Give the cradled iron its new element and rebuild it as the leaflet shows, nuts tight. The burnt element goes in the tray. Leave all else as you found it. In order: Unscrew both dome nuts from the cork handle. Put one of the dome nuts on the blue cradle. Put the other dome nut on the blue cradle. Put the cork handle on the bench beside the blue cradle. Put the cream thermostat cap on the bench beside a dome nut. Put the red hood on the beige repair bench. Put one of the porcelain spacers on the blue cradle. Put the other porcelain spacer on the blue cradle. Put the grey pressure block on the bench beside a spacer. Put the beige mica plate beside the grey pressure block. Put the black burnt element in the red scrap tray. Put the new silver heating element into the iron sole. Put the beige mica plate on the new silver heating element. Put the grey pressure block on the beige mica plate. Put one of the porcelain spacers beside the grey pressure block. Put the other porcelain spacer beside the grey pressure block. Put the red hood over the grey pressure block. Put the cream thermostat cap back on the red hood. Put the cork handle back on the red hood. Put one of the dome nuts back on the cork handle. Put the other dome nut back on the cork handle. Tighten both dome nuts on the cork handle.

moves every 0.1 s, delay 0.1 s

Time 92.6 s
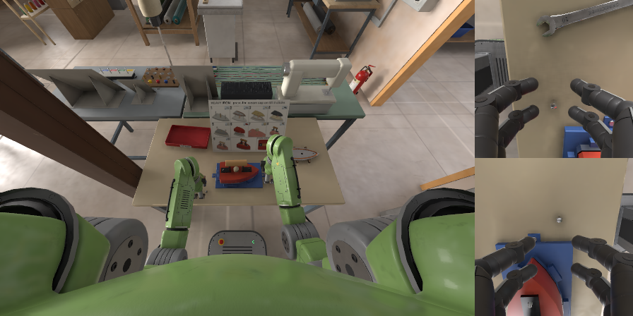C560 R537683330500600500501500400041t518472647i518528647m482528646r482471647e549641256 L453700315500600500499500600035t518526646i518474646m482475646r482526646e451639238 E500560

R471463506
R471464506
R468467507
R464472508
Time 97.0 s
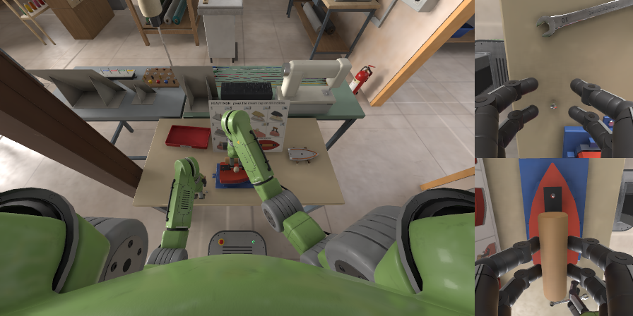C560 R499664339500600501502501400023t518481646i518520646m482520646r482481646e534627275 L453700316500600500499500600035t518526646i518474646m482474646r482526646e451640238 E500560

R504499497 L503497500
R518499489 L515486506
R534500480i500477491m500478491r500522491 L528474512
R542501475 L535467515
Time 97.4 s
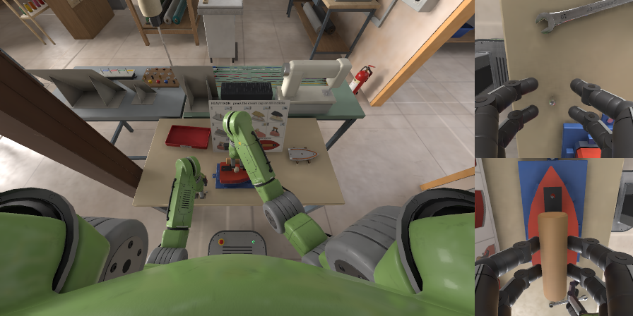C560 R502665337500600501502501400023t518481646i518520646m482520646r482481646e536627272 L456698316500600500499500600035t518526646i518474646m482474646r482526646e451640239 E500560

R543503474499501499500 L536467515
R542507476 L537470516
R541512477 L539475518
R539517478t500515494i500478491m500479492r500521492 L541486520
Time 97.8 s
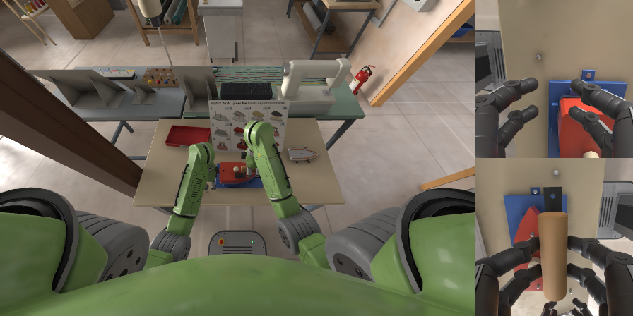C560 R519666328500600500501500400023t518481646i518520646m482520646r482481646e545629259 L471685324499600500499500600035t518526646i518474646m482474646r482526646e452637250 E500560

R537522479 L543494521
R535527479 L545499521
R532530480 L545500520500500499500
R527532483500501499500 L541500518
